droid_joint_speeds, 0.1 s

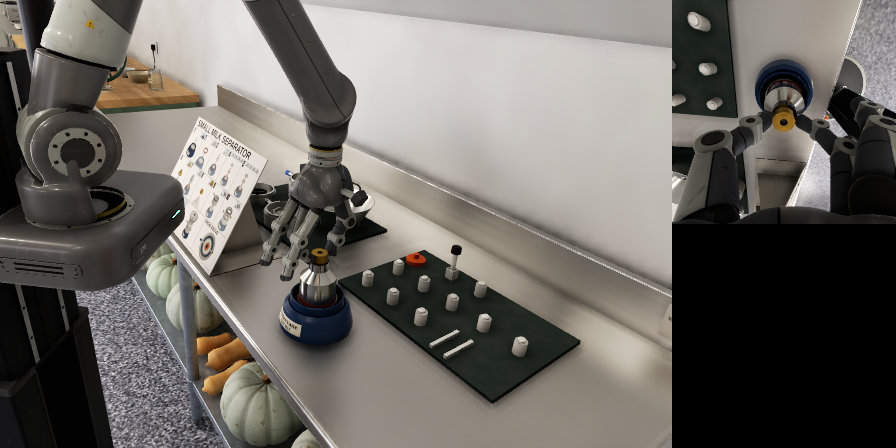R joints -41 17 -17 132 -1 38 143, 411 166 174, 0 0 -100, -71 -70 0, 31, tips 0 -29 176, 30 95 176, 0 26 178, -30 100 175. Torso joints 915. Base. Camera 489 -637 620, -6 90 -44, 99 9 6

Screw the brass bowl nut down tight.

[0.34, -0.02, 0.37, 0.00, -0.20, -0.01, -1.59, 0.77, 0.000, 0.000, 0.000, 0.000, 0.000, 0.000, 0.000, 0.000, 0.000, 0.000, 0.000, 0.000, 0.000, 0.000, 0.000, 0.00]
